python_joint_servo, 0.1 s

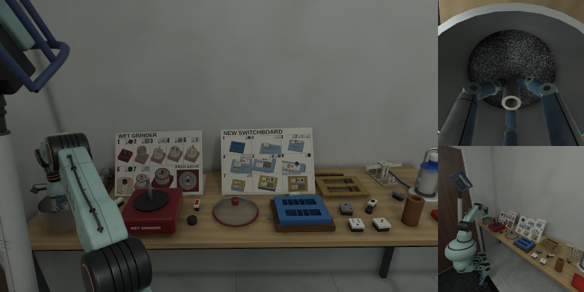R joints -57 51 58 -10 65 61, 339 544 47, -1 -1 -100, 100 -1 -1, 19, tips 0 -17 146, 16 9 147, -15 9 146. Torso joints 160. Base. Camera -390 -353 724, 87 26 -41, 26 -96 -5
arm.servo_j([-0.986, 0.894, 1.020, -0.177, 1.134, 1.060])
arm.gripper.move(0.019)
arm.move_thumb(0.000, -0.017, 0.146)
arm.move_index(0.016, 0.009, 0.147)
arm.move_middle(-0.015, 0.009, 0.146)
torso.move(0.160)
base.move(0.000, 0.000, 0.000)

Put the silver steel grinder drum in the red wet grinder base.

arm.servo_j([-0.988, 0.885, 1.021, -0.177, 1.140, 1.061])
arm.gripper.move(0.004)
arm.move_thumb(0.000, 0.004, 0.134)
arm.move_index(-0.012, -0.008, 0.126)
arm.move_middle(0.011, -0.007, 0.127)
